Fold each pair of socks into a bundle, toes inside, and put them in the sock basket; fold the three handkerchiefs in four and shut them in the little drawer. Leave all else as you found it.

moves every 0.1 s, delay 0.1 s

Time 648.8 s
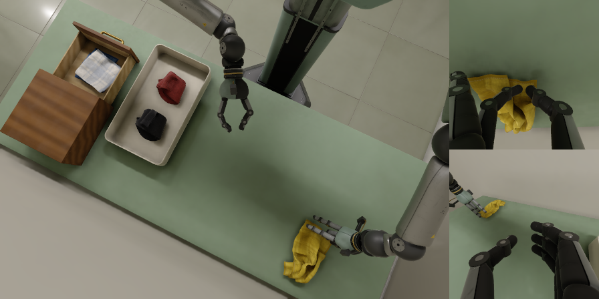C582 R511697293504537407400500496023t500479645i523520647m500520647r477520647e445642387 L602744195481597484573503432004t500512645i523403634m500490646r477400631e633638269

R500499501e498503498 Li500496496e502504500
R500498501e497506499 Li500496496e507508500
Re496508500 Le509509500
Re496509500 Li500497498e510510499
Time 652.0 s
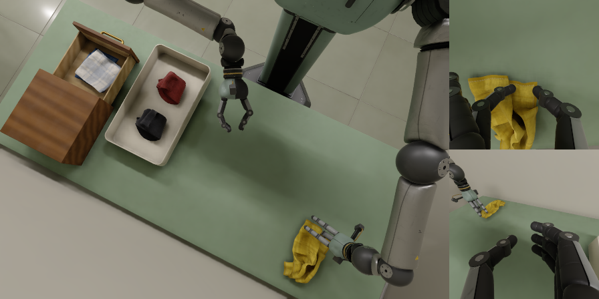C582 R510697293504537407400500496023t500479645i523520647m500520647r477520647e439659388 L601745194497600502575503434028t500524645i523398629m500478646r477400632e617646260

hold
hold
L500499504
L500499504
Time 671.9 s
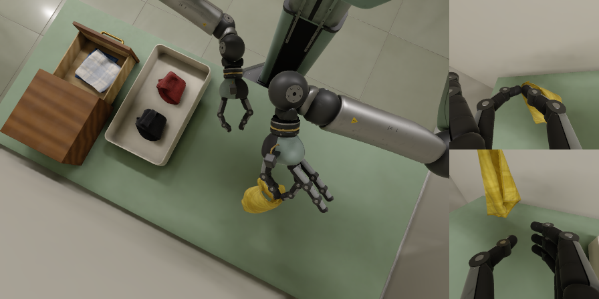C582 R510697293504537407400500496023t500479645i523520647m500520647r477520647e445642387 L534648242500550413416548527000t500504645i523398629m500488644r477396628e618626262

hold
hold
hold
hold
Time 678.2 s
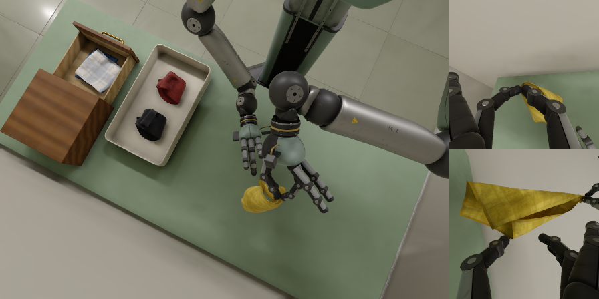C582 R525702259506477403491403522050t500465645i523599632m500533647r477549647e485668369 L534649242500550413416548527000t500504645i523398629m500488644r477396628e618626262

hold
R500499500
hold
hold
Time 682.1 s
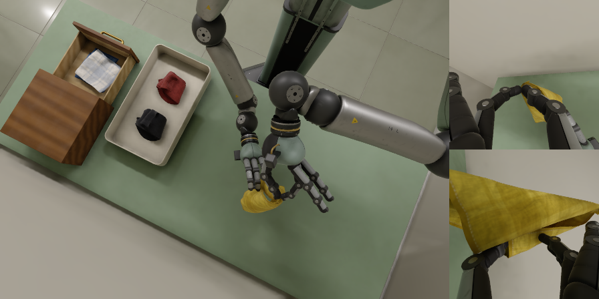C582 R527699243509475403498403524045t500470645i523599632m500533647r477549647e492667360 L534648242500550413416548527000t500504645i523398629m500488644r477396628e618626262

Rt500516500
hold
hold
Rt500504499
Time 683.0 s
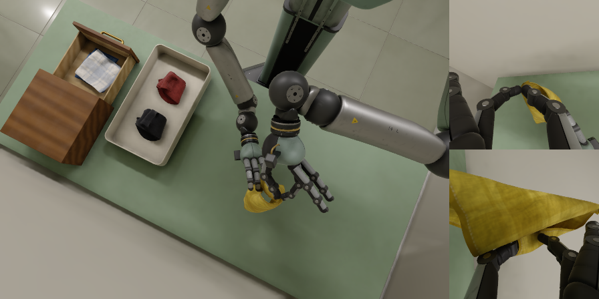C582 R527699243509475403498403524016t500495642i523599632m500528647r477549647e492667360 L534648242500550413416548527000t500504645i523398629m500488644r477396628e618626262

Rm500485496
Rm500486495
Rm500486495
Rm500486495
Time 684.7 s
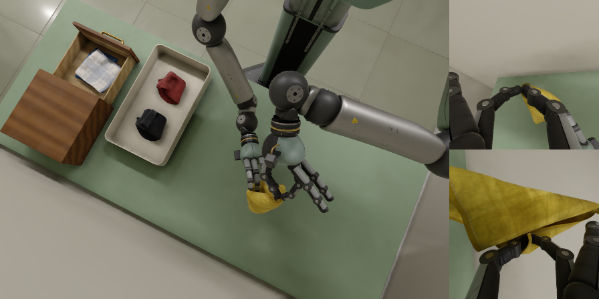C582 R527699243509475403498403524000t500500639i523599632m500516645r477549647e492667360 L534648242500550413416548527000t500504645i523398629m500488644r477396628e618626262

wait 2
R498498503501500501500 L501499502499502499500
R496497505502499502500 L502499503499505498500
R495497506503499502500 L502498503499506497500
R495497507503499502500 L503498503499505496500
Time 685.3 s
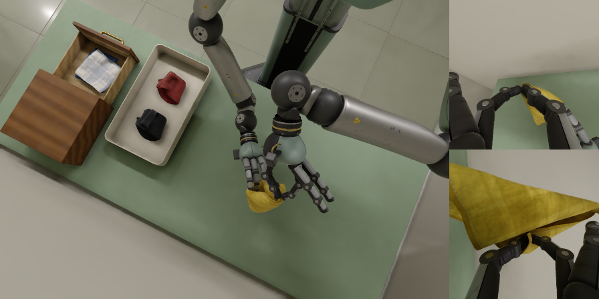C582 R526699244510477403499403523000t500500639i523599632m500516645r477549647e488666361 L534648242497549413418549530000t500504645i523398629m500488644r477396628e619626262

R494496507503498502500 L503499504498506496500
R493496507503498502500e479490500 L502499504498507496500
R494496507504498503500e479489500 L503498503498507496500
R494496507504498503500 L503499503499507495500
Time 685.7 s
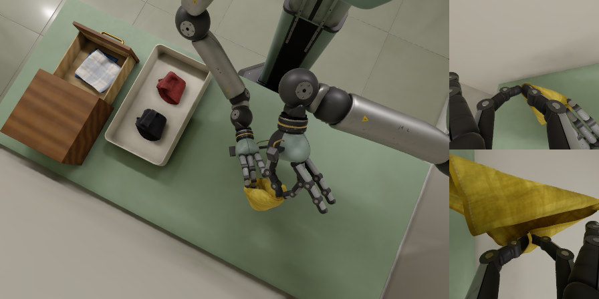C582 R523698247512482402501402518000t500500639i523599632m500516645r477549647e479663362 L535648243492547412425555536000t500504645i523398629m500488644r477396628e623625261

R493496508504498503500 L504499504498508495500
R493495509504499503500 L503499504498508495500
R493495509504498503500 L504499504498508495500
R493495509505498503500 L504499504498509495500
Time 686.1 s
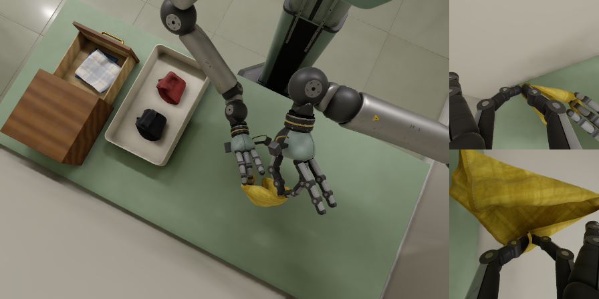C582 R520696250515489402506401512000t500500639i523599632m500516645r477549647e470659365 L536648244485546412434561543000t500504645i523398629m500488644r477396628e628624261

R491494508505498503500 L504499504498509494500
R492495509505498503500 L504500504498509494500
R492494509505498503500 L503500504498510494500
R492494510505498503500 L504501504498510494500
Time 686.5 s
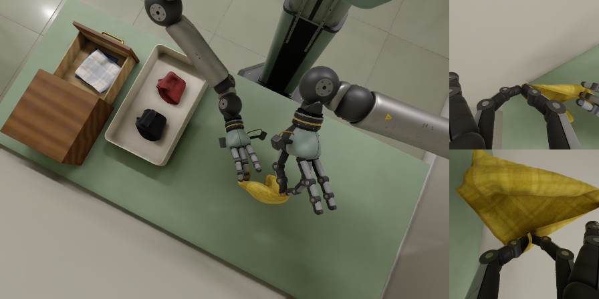C582 R517694253518498402510401504000t500500639i523599632m500516645r477549647e461653368 L538648245478545414445568550000t500504645i523398629m500488644r477396628e634623262

R491494510505498504500 L504501505498510494500
R492494510505497504500e481482503 L504501505498510494500
R491493509505497504500 L504501504497510493500
R492494509506498503500 L504501503497510493500
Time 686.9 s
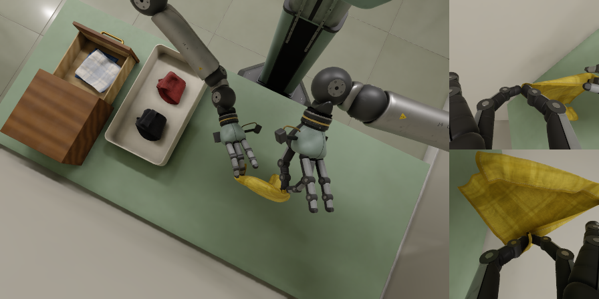C582 R513692257522507403515401497000t500500639i523599632m500516645r477549647e453646370 L539649247468545417460574555000t500504645i523398629m500488644r477396628e641622263

R492493510506498503500 L504502504498511494500
R491493511506497504500 L504502505498511494500
R492493510505497504500 L504502505497510493500
R491494510505498504500 L504503505497511493500
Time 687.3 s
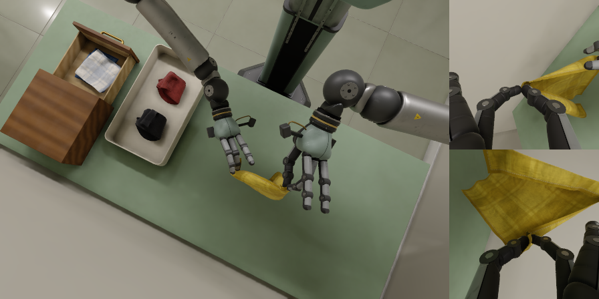C582 R509690261524516404521403489000t500500639i523599632m500516645r477549647e445639374 L540650248460546421477579557000t500504645i523398629m500488644r477396628e648622265

R491494510506498504500 L504504505498511493500
R492493509506498504500 L503505504498511493500
R494494508505498503500 L502504504498510495500e514530524
R495495507504498502500 L501502504498508496500e510535527
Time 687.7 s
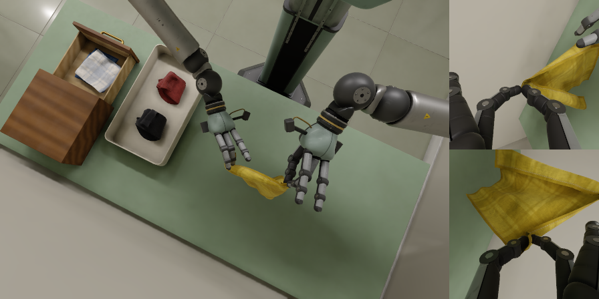C582 R506688265526526407527406481000t500500639i523599632m500516645r477549647e440631378 L541652250452548426496582557000t500504645i523398629m500488644r477396628e656628272

R495495506504498502500 L502502504498507496500e507545536
R495495506504498503500 L501502503498507496500e500553546
R495495506503498503500 L502502502498507495500e492557553
R496496506503499502500 L504502501497506495500e483552555
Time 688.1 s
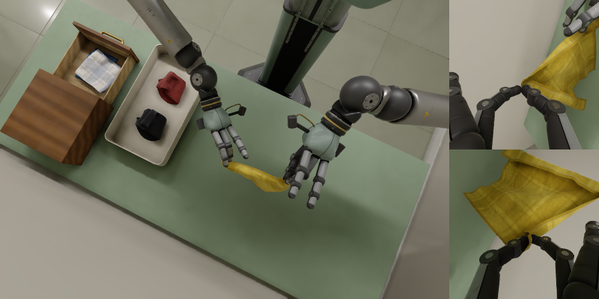C582 R503686268527533410531408476000t500500639i523599632m500516645r477549647e436626380 L541653252447549431508584554000t500504645i523398629m500488644r477396628e659647288

R495495507504499503500 L504503502498507495500e470551557
R494494508505498503500 L504504502498508494500e462539546
R493493508506497503500 L505507502498509493500e466523525
R493494509506497504500 L504508503497510493500e477508503
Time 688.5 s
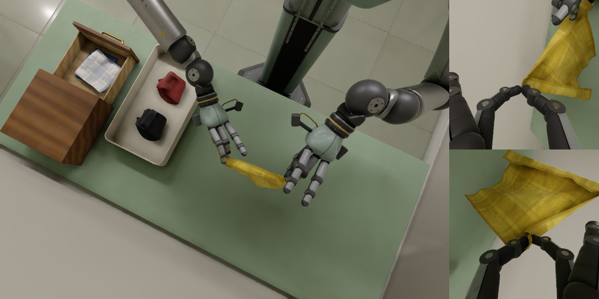C582 R501684270528539412536411472000t500500639i523599632m500516645r477549647e434620383 L542655253443552436520584550000t500504645i523398629m500488644r477396628e648668311

R494494508506498504500 L503508503498510493500e489500489
R495494508506498504500 L502508504498511493500e497494484
R495493508506498504500 L502508504498511493500e506490481
R495494508505498504500 L502508504498510493500e514485477
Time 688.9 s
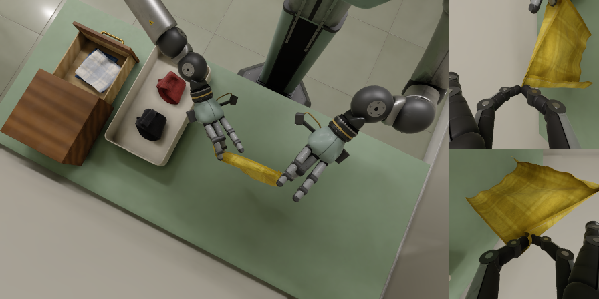C582 R498682274529549417542416465000t500500639i523599632m500516645r477549647e431614386 L543658254439555443536583542000t500504645i523398629m500488644r477396628e643669310

R495494508505497503500 L502507505498510493500e516483478
R495494508506498503500 L501506504498510494500e513485482
R496494507505498504500 L500507504498510494500e512485482
R496494507505498504500 L501507504498510494500e511485483
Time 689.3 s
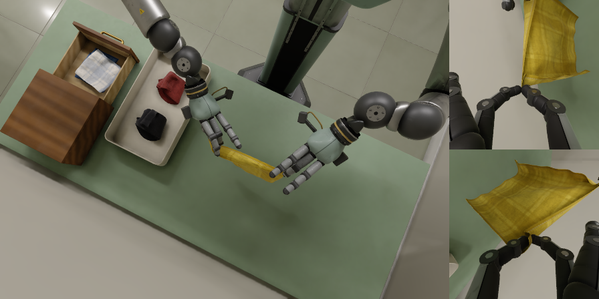C582 R495680278528557423547422460000t500500639i523599632m500516645r477549647e430608388 L543662256437560451551580533000t500504645i523398629m500488644r477396628e649663302

R495495507505498503500 L501507504498509494500e509486485
R496495506505498503500 L500507505498509494500e508485485
R497495506505498503500 L499506505498509495500e507486486
R497495506505498503500 L500506504498508495500
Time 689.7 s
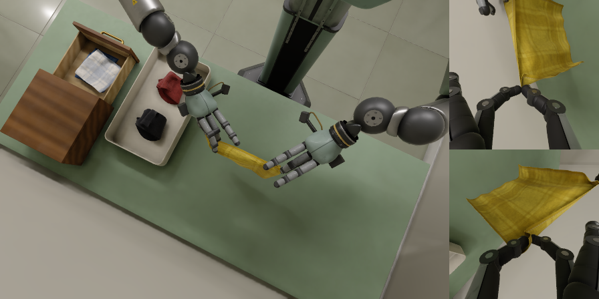C582 R493678280527564428552427456000t500500639i523599632m500516645r477549647e429604388 L543666257436565458562575522000t500504645i523398629m500488644r477396628e653656295

R497495506504498503500 L500507504498508495500
R498495506504498503500 L500506504499508495500e500492491
R498495506504499503500 L500505504499508495500e501489488
R498495505504499503500 L500506504498507495500e501490489
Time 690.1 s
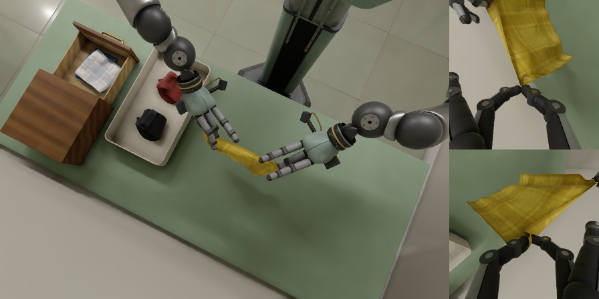C582 R491676283527570433557433453000t500500639i523599632m500516645r477549647e429600388 L542669259436568464570571512000t500504645i523398629m500488644r477396628e654653291

R498496505504499502500 L499506504499507496500e500492491
R498496504504498502500 L499505503499507496500e500492491
R498497504503498502500 L500504503499506497500e500492492
R499497504503499502500 L499504503499505497500e499492491
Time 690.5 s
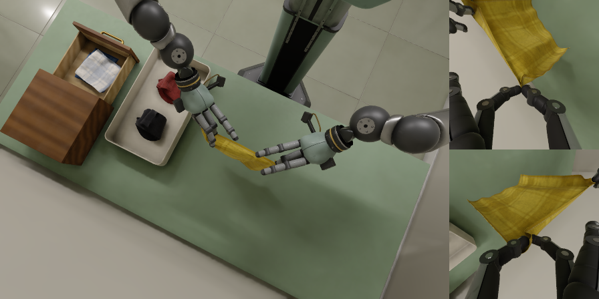C582 R490675285525574438560438450000t500500639i523599632m500516645r477549647e428597387 L542672260438572470575566503000t500504645i523398629m500488644r477396628e655649287

R500497504 L500503503499504497500e499494493
R500497502501500501500
hold
R501499501
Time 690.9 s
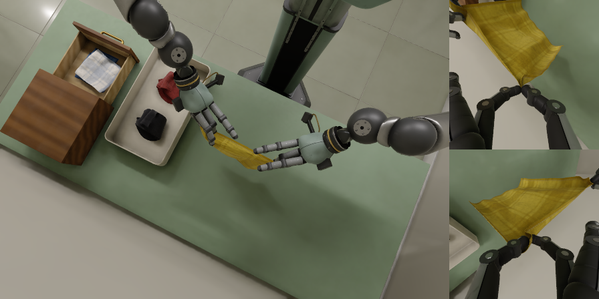C582 R489674286524577441562441448000t500500639i523599632m500516645r477549647e428596386 L542673261439574472578563497000t500504645i523398629m500488644r477396628e655646284

hold
hold
hold
R501499500
R502499500
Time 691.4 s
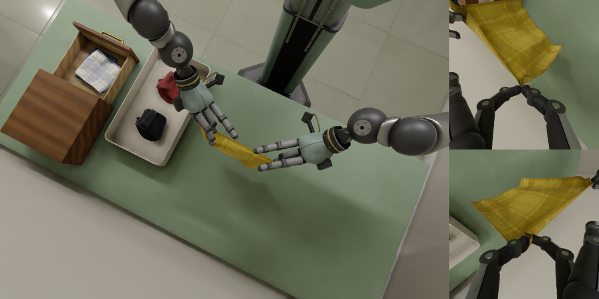C582 R490674286524577441562441448000t500500639i523599632m500516645r477549647e428595386 L542673261439574472577563497000t500504645i523398629m500488644r477396628e655646284

hold
hold
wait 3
R500504501500499500500 L500504500
R499509501 L500508500500501499500
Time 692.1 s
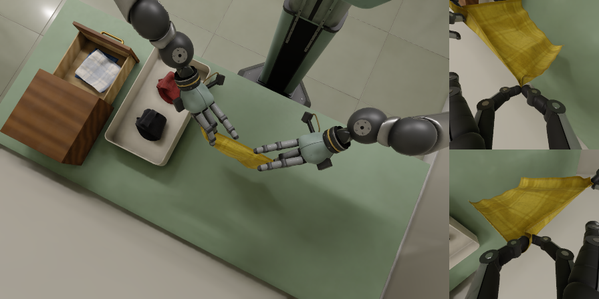C582 R490674286524577441562441448000t500500639i523599632m500516645r477549647e428596386 L542673261439574472577563498000t500504645i523398629m500488644r477396628e655646284

R498514500501499501500e500501494 L500512499500502499500
R497516498501498501500 L499514497500503499500
R497516494501498501500 L497515494500504498500
R496516492502498501500 L496515491500504498500
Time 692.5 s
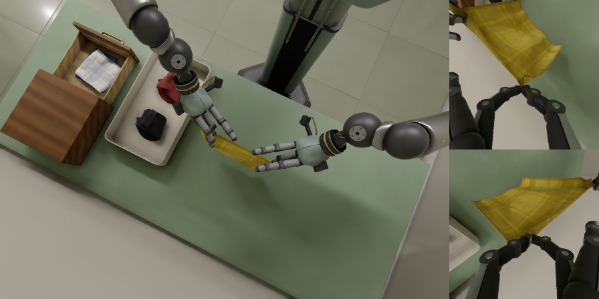C582 R489680285525578442564442449000t500500639i523599632m500516645r477549647e429597384 L541678260439575474578562495000t500504645i523398629m500488644r477396628e655648286

R493514487502498501500 L494514487500503498500
R492511484501498501500 L492511484500503498500
R491509483501498501500 L491508482500504498500
R491507483502498501500 L491506482500504498500
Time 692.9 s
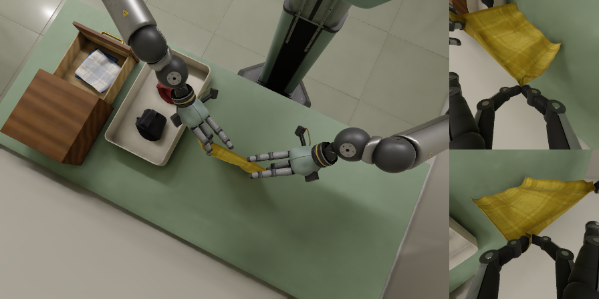C582 R486686279526579445566444450000t500500639i523599632m500516645r477549647e430599378 L538685254440577478580559491000t500504645i523398629m500488644r477396628e652649285

R491505482502498501500 L491505482500504498500
R491505482501498501500 L492505482500504498500
R491506482501498501500 L491506483500504498500
R491506483501498501500e507499479 L491506482500503498500
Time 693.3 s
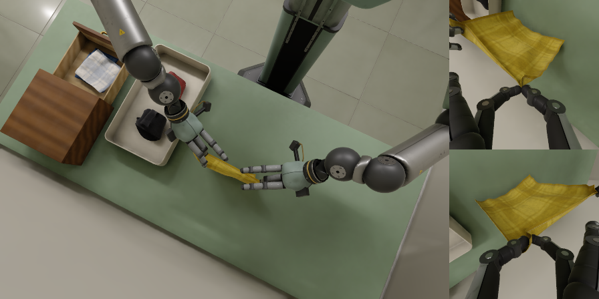C582 R482690271526581448568446451000t500500639i523599632m500516645r477549647e432600371 L534688246441579482581557486000t500504645i523398629m500488644r477396628e645648281

R491507484502498501500 L491507483500503498500
R491508484502498501500 L492508484500504498500
R493508485501498501500 L493508485500504499500
R494508486501498501500 L494508486500503499500
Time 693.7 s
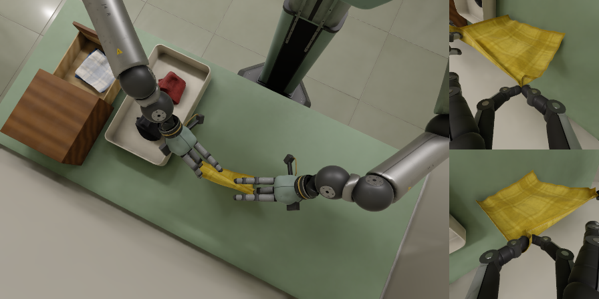C582 R477693263527583451570448451000t500500639i523599632m500516645r477549647e435600363 L530692238443581486582554482000t500504645i523398629m500488644r477396628e637647277

R495507490 L495507490500502499500
R496504493500499501500 L496504493500501499500
R498501497 L499501497500501499500
R500500500500500500500 L500499500
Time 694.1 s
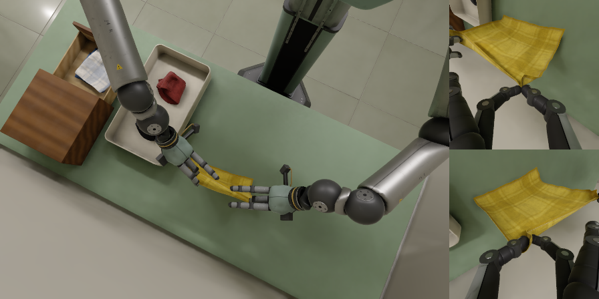C582 R475697258528584453572449453000t500500639i523599632m500516645r477549647e437602358 L527695233444582488582553479000t500504645i523398629m500488644r477396628e633646275

hold
hold
hold
hold
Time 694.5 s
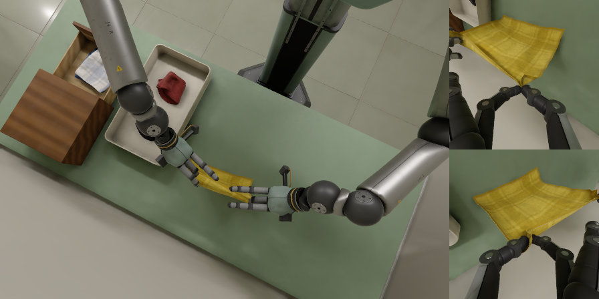C582 R475697258528584453572449453000t500500639i523599632m500516645r477549647e437602357 L527695233444582488582553478000t500504645i523398629m500488644r477396628e632646275

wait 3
R498501500501499501500 L499500501
R494503498 L496502501500501499500
R491506495501498502500 L493504500500501498500
R489508493501497503500 L491506499500501498500
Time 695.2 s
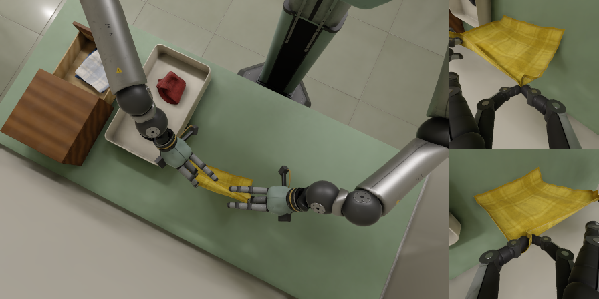C582 R473698257527584454573450453000t500500639i523599632m500516645r477549647e438602356 L526696233445582489582552478000t500504645i523398629m500488644r477396628e631646275

R488510492502497503500 L490508499501501498500
R488511491502497503500 L491509498501502497500
R490512490502496503500 L493510497500502497500
R492512490502496503500 L494510495500501498500
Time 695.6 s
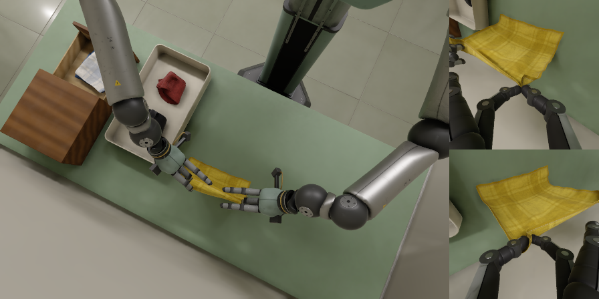C582 R468702253526587457577455455000t500499639i523599632m500516645r477549647e441603351 L522700232447585491584549477000t500504645i523398629m500488644r477396628e624645273

R493512489502496503500 L495511493500502498500
R493512487502496503500 L496512492500502497500
R493514486503496504500 L495513490500502497500
R494514487503496504500 L495514490501502497500
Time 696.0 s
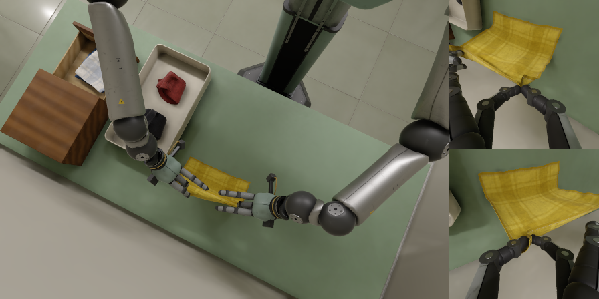C582 R464709248525589462581459459000t500499639i523599632m500516645r477549647e448606342 L519705228451587492585546475000t500504645i523398629m500488644r477396628e618644272

R497514491502496504500 L496515492501502497500
R498514495502496504500 L498516496500502497500
R499515499502496504500 L499516502500502497500
R501515502502496504500 L502517505500502497500
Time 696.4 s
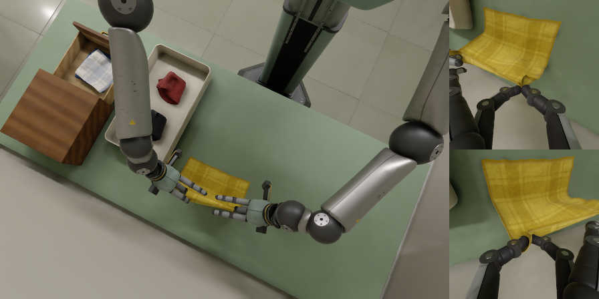C582 R462716243522592467586466463000t500499639i523599632m500516645r477549647e458610333 L517712224454589495586543472000t500504645i523398629m500488644r477396628e611641271

R502516505502496504500 L502517507500502497500
R503515506502496504500 L503518510500501497500
R503513508502497503500 L504515512500501497500
R504510510502497502500 L505512514501501498500
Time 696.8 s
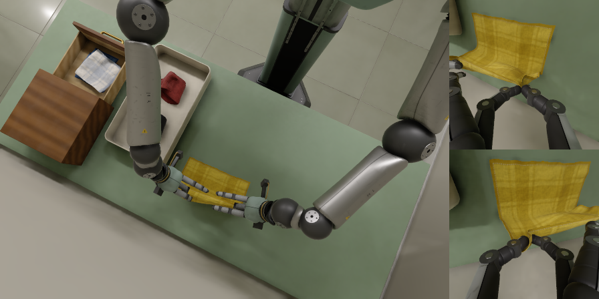C582 R462723244519594472590472467000t500499639i523599632m500516645r477549647e464615330 L518721227458591497587539470000t500504645i523398629m500488644r477396628e608643272

R504508515501498502500 L505510516501501499500
R506508518501498502500 L506510518500501499500
R505508518501498502500e495499504 L506510518500501498500
R505509516501498502500 L506510516
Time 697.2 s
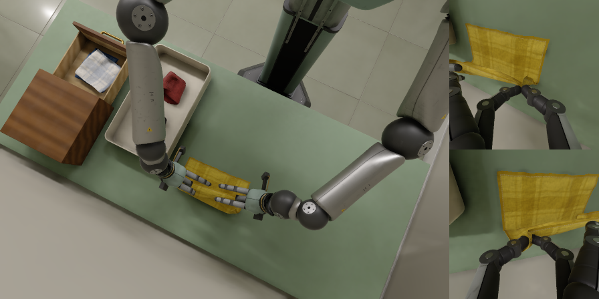C582 R464728249517595474592475470000t500499639i523599632m500516645r477549647e462616331 L520726234461592498588537469000t500504645i523398629m500488644r477396628e610646274

R505510515 L506512516500501499500
R506512515 L506513515
R505513514 L505514514
R504514513 L504514512
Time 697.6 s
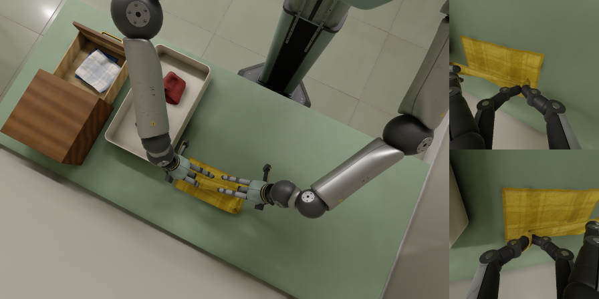C582 R466733256516596476593477471000t500499639i523599632m500516645r477549647e459616334 L522732240462593499588535468000t500504645i523398629m500488644r477396628e613650277

R504514512 L504515512
R503514511 L504515510
R503513509 L504515509
R502512508 L503515508
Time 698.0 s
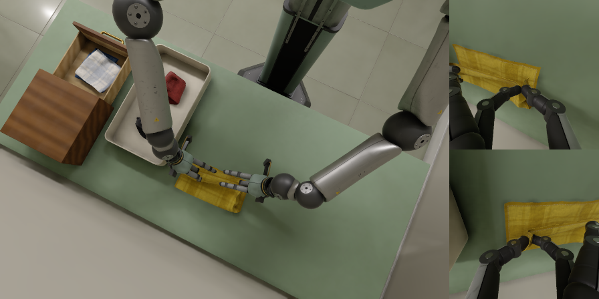C582 R468740260516596476593477471000t500499639i523599632m500516645r477549647e459620336 L524739245462593499588535468000t500504645i523398629m500488644r477396628e615653280

R502510506 L502512506
R502507504 L502508504
R501503502 L501503502
hold
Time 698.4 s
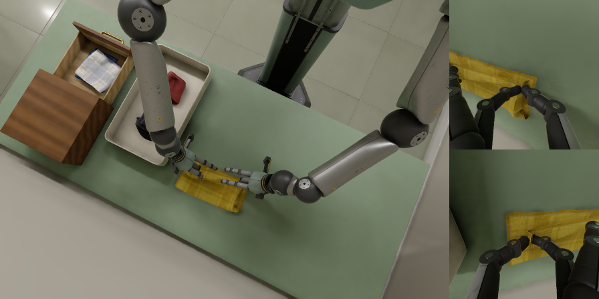C582 R469745263516596476593477471000t500499639i523599632m500516645r477549647e460623337 L524744247462593499588535468000t500504645i523398629m500488644r477396628e615655282

hold
hold
L501499501
hold
R500498502
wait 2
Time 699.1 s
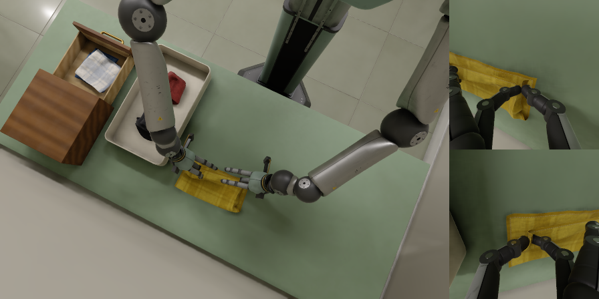C582 R468745263516596476593477471000t500499639i523599632m500516645r477549647e460623337 L524745247462593499588535468000t500504645i523398629m500488644r477396628e615655282

hold
R501499502 L502499501
R501499503 L503498502
R502499504 L505498502m500514493
R503499504 L506498501
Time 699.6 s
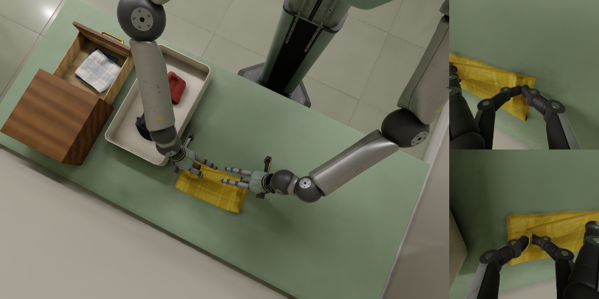C582 R468745263516596476593477471000t500499639i523599632m500516645r477549647e459623337 L525744248462593499588535468000t500502645i523398629m500490643r477396628e616655282

R503499505 L506498501
R502499505 L506498502
R502498504 L505499502
L504499502
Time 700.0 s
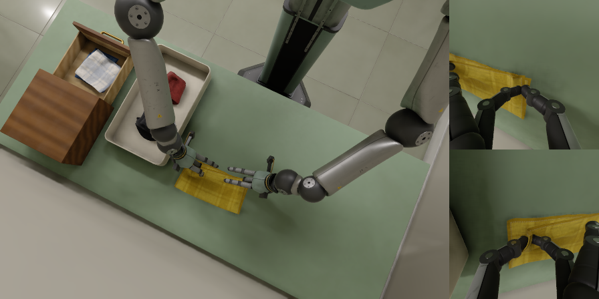C582 R469745265516596476593477471000t500499639i523599632m500516645r477549647e458623338 L528744248462593499588535468000t500502645i523398629m500490643r477396628e619655282

R501499502
hold
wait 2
Rt500489506i500472514m500504502r500497500 L502496500t500512500m500497503r500501501
Ri500468514r500493500 L503493500t500517500m500493503
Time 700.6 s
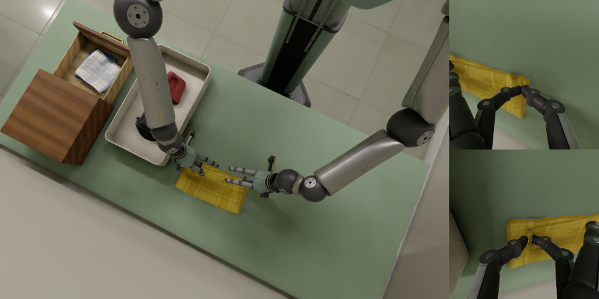C582 R470745265516596476593477471000t500499639i523599632m500516645r477549647e457623339 L528744248462593499588535468000t500502645i523398629m500490643r477396628e620655282

Ri500470510r500490500 L503492500t500518500m500489503
R501498501t500495502i500482503r500489500 L502492500t500516500m500488501
R500497502i500487501r500489500 L502492500t500514501m500488501
R499496504i500489500r500489500 L503492500t500513500m500489500
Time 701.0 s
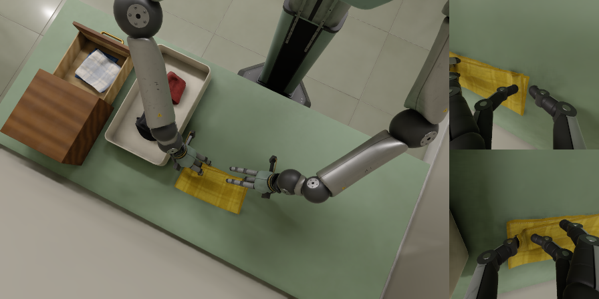C582 R470745265516596476593477471012t500490645i523564646m500519647r477540647e457623339 L529741248462593499588535468021t500519645i523398629m500481646r477397629e621655282

R500496506i500489500r500490500 L503492500t500512500m500489500
R502496508i500489500r500495500 L502492500t500510500m500492500
R504497510i500489500r500496500e496495501 L502492500t500506500
R505497513i500488500e494495504 L503493500
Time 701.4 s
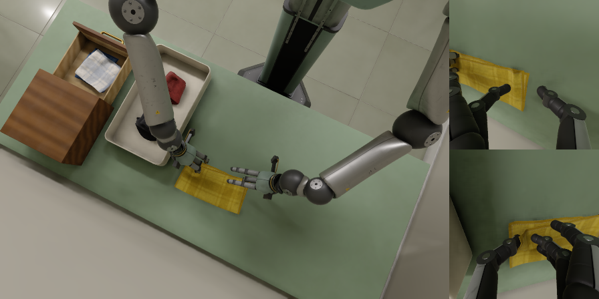C582 R470744268516596476593477471013t500489645i523551646m500520647r477529647e455621340 L530738247462593499588535468047t500533645i523398629m500468646r477397629e623654281

R507495515i500488500e492495507 L503493500
R507493514i500488500 L503492500
R505492509501500500500i500488500 L506492501499500501500
R503491504t500501500i500501500m500499500r500499500 L511491502498501501500
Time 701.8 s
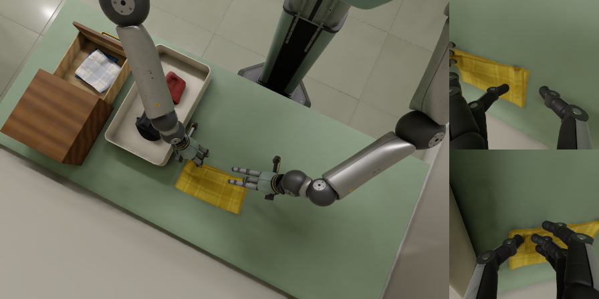C582 R472742273516596476593477471013t500489645i523537647m500520647r477527647e451618343 L531735247462593499588535468051t500535645i523398629m500466647r477397629e624653281

R503489502502501501500t500488500i500488500m500502500r500495500 L518489502497501500500
R504487501502501502500t500484500i500493500m500506500r500499500 L521486502496501500500
R505485500502500502500t500485500i500494500m500507500r500501500 L525484503495501500500
R506485500503501502500t500490500 L526484504495502501500
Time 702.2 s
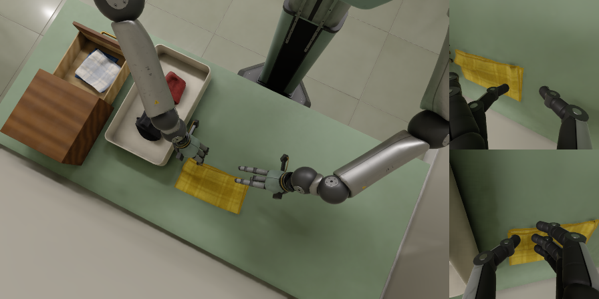C582 R473737274514596478593479470022t500482645i523527647m500521647r477524647e450615343 L538731247462592495587534465051t500536645i523398629m500466647r477397629e633652281

R506484498503501502500 L527483504495502501500
R506485497503501502500 L527483504495501500500
R506486497503501502500 L526483504495501500500
R507486497503501502500 L525483505495501500500
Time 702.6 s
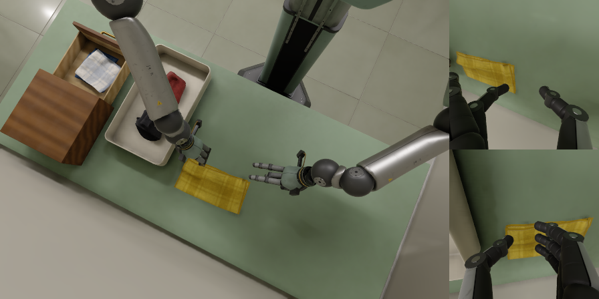C582 R476731273511598482593483468037t500472645i523526647m500526647r477526647e450611341 L549723248461591488586532461051t500536645i523398629m500466647r477397629e647649283

R508487495503500502500 L526483505495501499500
R508487492503501502500 L526483505495500498500
R508487489503501502500 L527484505495500498500
R508487488503501502500e517492482 L527484506495501499500
